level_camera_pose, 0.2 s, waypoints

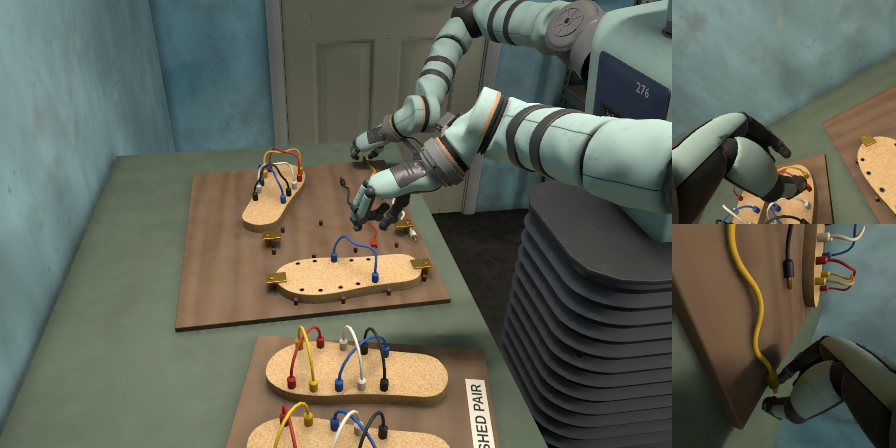R 63 611 1197, -10 76 64, -99 0 -15, 11, tips 12 23 104, 13 55 105, 5 37 62. L 47 425 633, -27 95 16, 91 20 36, 15, tips 12 -20 104, 13 -59 105, 5 -37 62. Base. Camera 632, 0 56 83, 100 0 0
R516653549490576564401500485011t500500500i500500500m500500500 L512606408473595516591520536015t500500500i500500500m500500500 B500500500

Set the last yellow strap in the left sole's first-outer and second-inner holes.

R516652547488576563402500482011
